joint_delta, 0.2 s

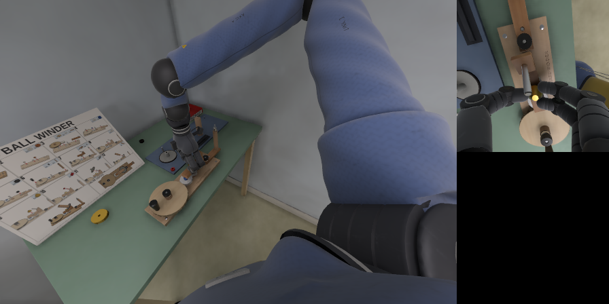R joints 120 30 -117 129 -65 14 -10, 576 -88 81, -1 1 -100, -96 -28 1, 13, tips 0 -18 157, 15 17 159, -15 18 159. Torso joints 588. Base. Camera 129 -41 577, 63 -32 -70, -45 -89 0

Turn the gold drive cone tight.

R492504509500490499743487t500509495i500492496m500492496 B500500500
